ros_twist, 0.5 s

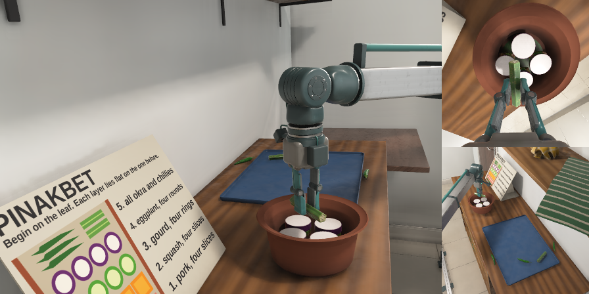R 813 -512 131, 0 0 -100, -79 62 0, 17. Base. Camera 1488 -303 447, -84 -48 -26, -48 87 -8

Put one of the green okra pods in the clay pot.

twist: {linear: {x: -0.002, y: 0.000, z: -0.082}, angular: {x: 0.00, y: 0.00, z: 0.00}}
gripper: {position: 0.015}
cmd_vel: {linear: {x: 0.000, y: 0.000}, angular: {z: 0.000}}
